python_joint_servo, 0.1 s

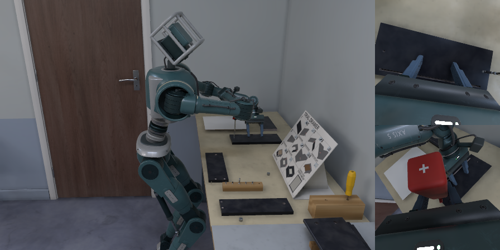R joints 80 -3 -94 99 43 -59 59, 389 228 186, 40 60 -69, 82 -57 -1, 42. L joints 53 46 -64 72 -82 71 -75, 519 241 31, 1 -52 -86, -100 -1 0, 70. Torso joints 378. Base. Camera 79 -1617 829, 1 93 -36, 100 -2 -1
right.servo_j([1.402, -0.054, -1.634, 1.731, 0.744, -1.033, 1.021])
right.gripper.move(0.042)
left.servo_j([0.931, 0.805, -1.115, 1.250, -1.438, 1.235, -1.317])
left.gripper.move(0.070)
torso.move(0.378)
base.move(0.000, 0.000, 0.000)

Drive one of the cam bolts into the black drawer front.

right.servo_j([1.398, -0.057, -1.637, 1.719, 0.748, -1.029, 1.016])
right.gripper.move(0.032)
left.servo_j([0.922, 0.794, -1.122, 1.233, -1.448, 1.223, -1.327])
torso.move(0.377)
